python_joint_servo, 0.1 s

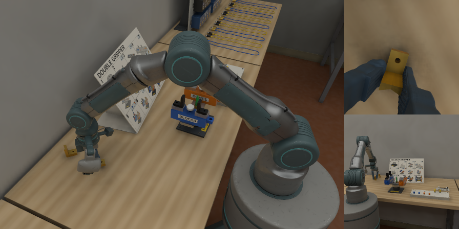R joints -29 46 85 0 49 -26, 580 312 883, -1 0 -100, -82 57 1, 23. Torso joints 174. Base. Camera 10 661 1695, 42 -61 -67, -81 -59 3
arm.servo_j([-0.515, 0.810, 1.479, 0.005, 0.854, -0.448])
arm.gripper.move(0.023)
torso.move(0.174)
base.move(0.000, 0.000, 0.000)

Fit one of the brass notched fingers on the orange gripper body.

arm.servo_j([-0.510, 0.767, 1.489, 0.005, 0.884, -0.452])
arm.gripper.move(0.000)
